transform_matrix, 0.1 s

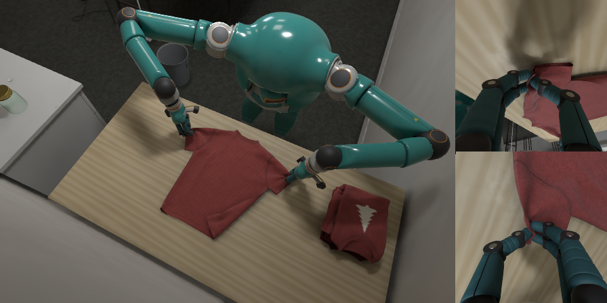R 389 -234 34, 0 25 -97, 90 42 11, 0, tips 0 -6 143, 12 7 145, -12 8 146. L 402 210 37, 0 -26 -97, 88 -45 12, 0, tips 0 7 143, 12 -8 145, -12 -7 145. Base. Camera 823 135 950, -41 -18 -90, -43 90 1
right matrix: -0.438 0.899 0.001 0.389 0.869 0.424 0.255 -0.234 0.229 0.113 -0.967 0.034; gripper: 0.000; thumb: 0.000 -0.006 0.143; index: 0.012 0.007 0.145; middle: -0.012 0.008 0.146
left matrix: 0.468 0.884 -0.003 0.402 0.853 -0.453 -0.257 0.210 -0.229 0.118 -0.966 0.037; gripper: 0.000; thumb: 0.000 0.007 0.143; index: 0.012 -0.008 0.145; middle: -0.012 -0.007 0.145
base: 0.000 0.000 0.000

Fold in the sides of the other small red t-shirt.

right matrix: -0.450 0.893 -0.005 0.378 0.859 0.435 0.269 -0.234 0.242 0.116 -0.963 0.033; thumb: 0.000 0.000 0.141; index: 0.012 0.002 0.143; middle: -0.012 0.002 0.143
left matrix: 0.474 0.881 -0.004 0.387 0.846 -0.457 -0.274 0.212 -0.243 0.126 -0.962 0.036; thumb: 0.000 0.001 0.141; index: 0.012 -0.003 0.143; middle: -0.012 -0.003 0.143
